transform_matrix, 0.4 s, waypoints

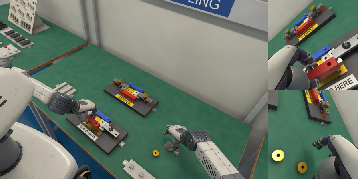R 474 -323 64, 0 0 -100, 77 64 0, 96, tips 15 -12 123, 23 106 124, 7 106 126, -10 40 66, -21 39 60. L 414 77 94, -1 0 -100, -97 26 1, 17, tips 15 -31 124, 23 -63 125, 6 -63 125, -10 -43 56, -22 -42 51. Base. Camera -2 -305 832, 66 25 -70, 40 -92 4
right matrix: -0.636 0.772 -0.001 0.474 0.772 0.636 0.004 -0.323 0.003 0.002 -1.000 0.064; gripper: 0.096; thumb: 0.015 -0.012 0.123; index: 0.023 0.106 0.124; middle: 0.007 0.106 0.126; ring: -0.010 0.040 0.066; little: -0.021 0.039 0.060
left matrix: -0.262 -0.965 -0.005 0.414 -0.965 0.262 0.001 0.077 0.000 0.006 -1.000 0.094; gripper: 0.017; thumb: 0.015 -0.031 0.124; index: 0.023 -0.063 0.125; middle: 0.006 -0.063 0.125; ring: -0.010 -0.043 0.056; little: -0.022 -0.042 0.051
base: 0.000 0.000 0.000

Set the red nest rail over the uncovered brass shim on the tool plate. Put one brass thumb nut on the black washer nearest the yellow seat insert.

right matrix: -0.636 0.772 -0.001 0.474 0.772 0.636 0.004 -0.323 0.003 0.002 -1.000 0.059; gripper: 0.074; thumb: 0.015 0.004 0.124; index: 0.023 0.090 0.126; middle: 0.007 0.094 0.126
left matrix: -0.262 -0.965 0.017 0.413 -0.965 0.261 -0.021 0.076 0.016 -0.022 -1.000 0.092; gripper: 0.002; thumb: 0.016 -0.048 0.119; index: 0.023 -0.054 0.122; middle: 0.006 -0.054 0.121
